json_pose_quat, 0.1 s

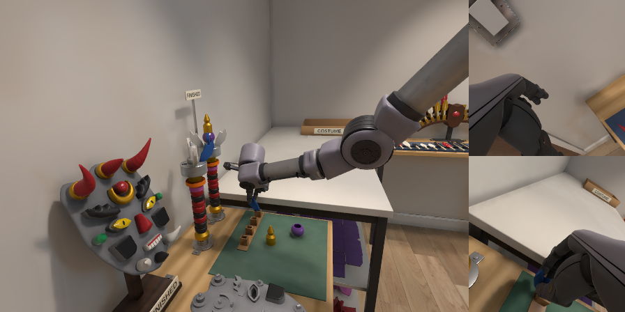R 555 -512 76, 14 0 -99, 0 -100 0, 11, tips 15 34 125, 22 61 125, 5 59 125, -11 40 66, -27 38 59. L 592 425 282, 0 0 -100, -100 0 0, 96, tips 15 12 123, 26 -105 124, 5 -106 125, -16 -106 122, -40 -102 103. Base. Camera 307 264 500, 35 -89 -30, -94 -34 -6
{"right": {"position": [0.555, -0.512, 0.076], "rotation": [0.002, -0.998, -0.002, -0.069], "gripper": 0.011, "thumb": [0.015, 0.034, 0.125], "index": [0.022, 0.061, 0.125], "middle": [0.005, 0.059, 0.125], "ring": [-0.011, 0.040, 0.066], "little": [-0.027, 0.038, 0.059]}, "left": {"position": [0.592, 0.425, 0.282], "rotation": [0.000, -0.707, 0.707, 0.000], "gripper": 0.096, "thumb": [0.015, 0.012, 0.123], "index": [0.026, -0.105, 0.124], "middle": [0.005, -0.106, 0.125], "ring": [-0.016, -0.106, 0.122], "little": [-0.040, -0.102, 0.103]}, "base": [0.000, 0.000, 0.000]}

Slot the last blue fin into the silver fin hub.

{"right": {"position": [0.555, -0.512, 0.072], "rotation": [0.001, -0.998, -0.003, -0.069], "gripper": 0.002, "thumb": [0.015, 0.039, 0.125], "index": [0.022, 0.056, 0.125], "middle": [0.005, 0.054, 0.125]}, "left": {"position": [0.592, 0.424, 0.282]}}
